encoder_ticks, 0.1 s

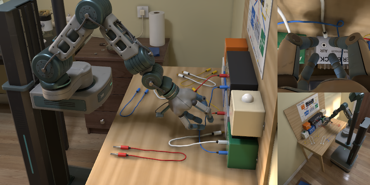R joints 90 -88 35 112 -13 -10 -61, 600 -105 855, 67 21 -72, 27 83 49, 38, tips 0 -28 158, 28 0 157, 0 29 158, -29 0 158. Torso joints 559. Base. Camera 676 -1212 1551, -24 85 -47, 97 25 -5
3069,1044,2451,3322,1899,1936,1350,38,0,-28,158,28,0,157,0,29,158,-29,0,158,559,0,0,2048

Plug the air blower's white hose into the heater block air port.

3037,1075,2490,3276,1885,1938,1339,38,0,-28,158,29,0,157,0,29,158,-29,0,158,559,0,0,2048
